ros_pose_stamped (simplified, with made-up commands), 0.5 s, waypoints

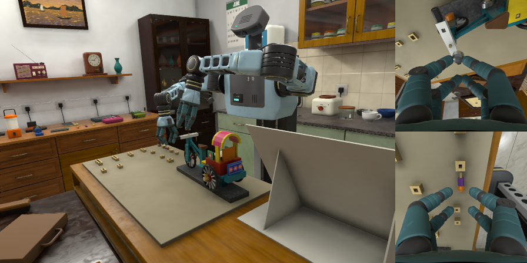R 325 -351 58, 0 9 -100, -100 2 0, 24, tips 19 -21 131, 19 20 131, -19 20 131, -19 -20 131. L 448 -18 212, 31 -11 -94, 39 92 3, 12, tips 18 9 131, 19 -19 132, -19 -5 131, -19 7 130. Base. Camera 976 752 404, -59 -77 -23, -78 62 -6
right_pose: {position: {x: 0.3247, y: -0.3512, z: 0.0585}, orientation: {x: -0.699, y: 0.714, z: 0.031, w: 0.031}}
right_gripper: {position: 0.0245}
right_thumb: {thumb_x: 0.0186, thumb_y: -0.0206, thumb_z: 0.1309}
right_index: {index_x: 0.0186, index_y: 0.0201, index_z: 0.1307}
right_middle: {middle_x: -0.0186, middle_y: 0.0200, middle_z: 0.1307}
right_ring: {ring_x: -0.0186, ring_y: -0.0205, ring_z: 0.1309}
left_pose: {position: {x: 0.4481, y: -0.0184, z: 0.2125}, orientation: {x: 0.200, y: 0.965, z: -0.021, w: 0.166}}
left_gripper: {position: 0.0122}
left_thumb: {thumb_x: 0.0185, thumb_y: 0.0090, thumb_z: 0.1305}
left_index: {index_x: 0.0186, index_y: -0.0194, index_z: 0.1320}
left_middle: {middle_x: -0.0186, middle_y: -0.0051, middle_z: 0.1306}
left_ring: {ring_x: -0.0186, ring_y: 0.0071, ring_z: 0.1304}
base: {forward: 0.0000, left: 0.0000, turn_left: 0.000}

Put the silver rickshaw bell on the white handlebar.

right_pose: {position: {x: 0.3248, y: -0.3511, z: 0.0586}, orientation: {x: -0.699, y: 0.714, z: 0.030, w: 0.031}}
right_gripper: {position: 0.0246}
right_index: {index_x: 0.0186, index_y: 0.0202, index_z: 0.1307}
right_middle: {middle_x: -0.0186, middle_y: 0.0201, middle_z: 0.1306}
left_pose: {position: {x: 0.4360, y: -0.0314, z: 0.2045}, orientation: {x: 0.222, y: 0.960, z: -0.027, w: 0.168}}
left_gripper: {position: 0.0000}
left_thumb: {thumb_x: 0.0185, thumb_y: 0.0055, thumb_z: 0.1290}
left_index: {index_x: 0.0186, index_y: -0.0119, index_z: 0.1295}
left_middle: {middle_x: -0.0186, middle_y: -0.0011, middle_z: 0.1286}
left_ring: {ring_x: -0.0186, ring_y: 0.0036, ring_z: 0.1289}
base: {forward: 0.0000, left: -0.0001, turn_left: 0.000}
